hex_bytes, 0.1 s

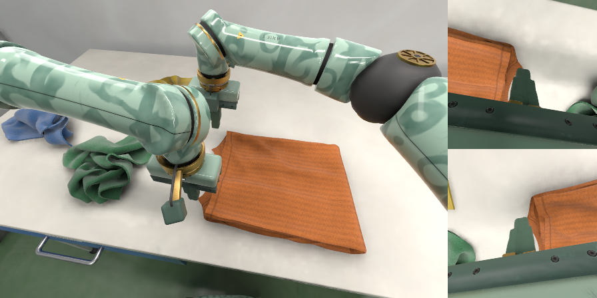R -22 358 370, 0 100 -1, 98 0 -20, 0. L -62 361 166, 0 100 1, -98 0 21, 0. Base. Head 0 52. Camera 1235, 0 79 62, 100 0 0

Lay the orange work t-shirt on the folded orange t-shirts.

7DA81F82F7C7809801A2E7F47EE8208387F67FFA2E800800800800800
